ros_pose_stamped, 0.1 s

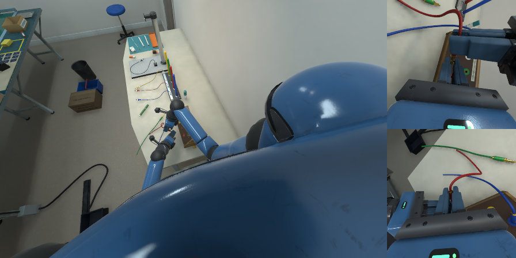R 496 -55 937, 9 44 -90, 85 -50 -16, 10. L 461 -83 905, 63 -59 -51, -5 -68 73, 10. Camera 85 -30 1685, 39 -22 -90, -49 -87 0
right_pose: {position: {x: 0.4959, y: -0.0546, z: 0.9372}, orientation: {x: -0.854, y: -0.467, z: -0.146, w: 0.175}}
right_gripper: {position: 0.0105}
left_pose: {position: {x: 0.4606, y: -0.0834, z: 0.9055}, orientation: {x: 0.862, y: 0.112, z: 0.313, w: 0.382}}
left_gripper: {position: 0.0104}

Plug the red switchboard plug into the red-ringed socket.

right_pose: {position: {x: 0.4960, y: -0.0544, z: 0.9371}, orientation: {x: -0.854, y: -0.467, z: -0.146, w: 0.175}}
right_gripper: {position: 0.0000}
left_pose: {position: {x: 0.4606, y: -0.0834, z: 0.9056}, orientation: {x: 0.862, y: 0.111, z: 0.314, w: 0.382}}
left_gripper: {position: 0.0249}
